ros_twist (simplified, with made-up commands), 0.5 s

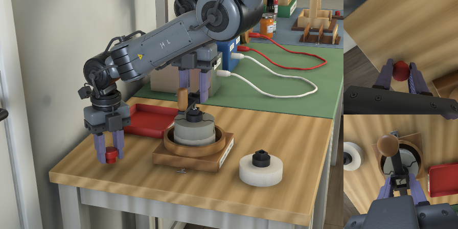R 318 -42 154, 0 1 -100, 100 -4 0, 36. L 486 81 33, 0 0 -100, -65 -76 0, 33. Base. Camera -62 1144 647, 32 -86 -40, -94 -34 -3

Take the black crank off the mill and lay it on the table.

right_twist: {linear: {x: -0.039, y: -0.130, z: 0.022}, angular: {x: 0.00, y: 0.01, z: -1.16}}
right_gripper: {position: 0.026}
left_twist: {linear: {x: 0.000, y: 0.000, z: 0.000}, angular: {x: 0.00, y: 0.00, z: 0.00}}
left_gripper: {position: 0.000}
cmd_vel: {linear: {x: 0.000, y: 0.000}, angular: {z: 0.000}}
